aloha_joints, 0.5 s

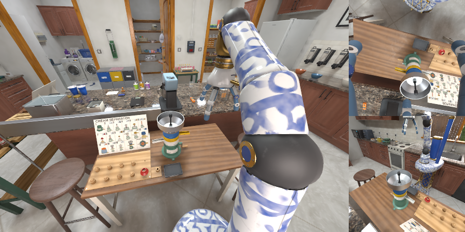R joints -5 10 0 54 0 115 -85, 431 31 593, 1 0 -100, 0 100 0, 142, tips 0 -82 147, 71 41 147, -71 41 147. Torso joints 577. Base. Head 4 35. Camera 26 159 828, 81 6 -58, 8 -100 0
[-0.082, 0.178, -0.001, 0.949, 0.000, 2.009, -1.490, 1.00, 0.000, -0.082, 0.147, 0.071, 0.041, 0.147, -0.071, 0.041, 0.147, 0.577, 0.000, 0.000, 0.000, 0.077, 0.619]

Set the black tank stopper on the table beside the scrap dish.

[-0.082, 0.182, -0.001, 0.944, 0.000, 2.012, -1.490, 1.00, 0.000, -0.082, 0.147, 0.071, 0.041, 0.147, -0.071, 0.041, 0.147, 0.577, 0.074, -0.019, 0.111, 0.077, 0.620]
